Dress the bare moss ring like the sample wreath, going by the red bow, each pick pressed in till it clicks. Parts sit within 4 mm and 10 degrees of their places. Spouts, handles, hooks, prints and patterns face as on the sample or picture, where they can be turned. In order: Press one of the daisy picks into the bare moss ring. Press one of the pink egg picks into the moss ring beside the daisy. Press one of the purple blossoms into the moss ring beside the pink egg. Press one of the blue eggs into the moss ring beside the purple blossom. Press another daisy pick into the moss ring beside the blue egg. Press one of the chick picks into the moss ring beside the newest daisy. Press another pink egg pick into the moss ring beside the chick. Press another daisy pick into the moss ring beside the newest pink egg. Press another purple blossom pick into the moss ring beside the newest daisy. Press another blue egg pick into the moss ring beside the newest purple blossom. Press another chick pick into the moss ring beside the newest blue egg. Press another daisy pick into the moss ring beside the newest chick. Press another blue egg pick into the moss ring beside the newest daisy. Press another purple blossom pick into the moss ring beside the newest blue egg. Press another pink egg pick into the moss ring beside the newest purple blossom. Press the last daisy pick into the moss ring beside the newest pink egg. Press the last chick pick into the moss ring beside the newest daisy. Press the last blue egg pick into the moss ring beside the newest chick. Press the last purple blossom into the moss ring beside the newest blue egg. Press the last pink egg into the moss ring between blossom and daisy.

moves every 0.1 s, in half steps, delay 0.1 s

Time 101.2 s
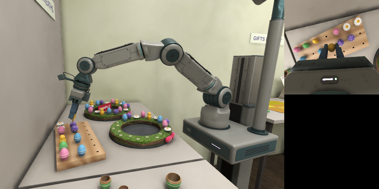C511 R426562424469595497489500599024e529489430

R556500552500540500500
R556500552500538500500
R554500552502538498500
R554500554500538498500
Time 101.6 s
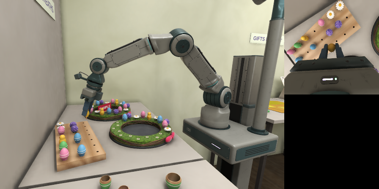C511 R437562435469595505517500599024e538480428

R554500552500538500500
R556498552502540500500
R556500552502540500500
R554500552500540500500
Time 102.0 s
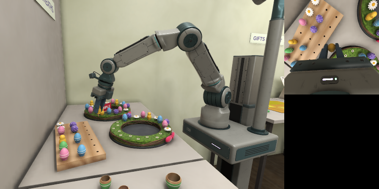C511 R449562445472595514544500590024e545474426

R554500554500538500500
R554500552500538498500
R554504548500538498500
R550508548500538500500e515498483
